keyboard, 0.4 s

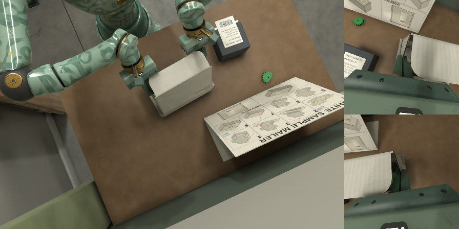R -71 886 164, 30 82 -48, -83 -1 -55, 2. L 115 888 278, 28 83 -49, -87 1 -50, 2. Base. Camera 1051, 1 100 9, 100 -1 0

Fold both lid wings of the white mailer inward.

R> d5 f18 w18 k6 e13 l10 x2 L> a18 f18 w3 k12 q13 l1 x2
